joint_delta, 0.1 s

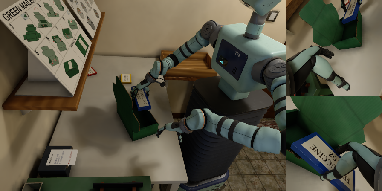R joints 29 29 -33 112 46 -108 84, 475 -146 114, 0 0 -100, 100 -5 0, 71, tips 14 -1 104, 17 84 106, 3 81 105. L joints 62 70 -79 119 59 -47 57, 439 178 132, 0 0 -100, -80 60 0, 81, tips 12 10 103, 17 -89 104, 3 -90 105. Torso joints 300. Base. Camera 776 648 824, -29 -72 -64, -95 31 8

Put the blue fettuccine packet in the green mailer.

R548465474444496538461485t500526499i499486502m500493500 L500501500501500500500500t500499500i500499500m500500500 B500500500
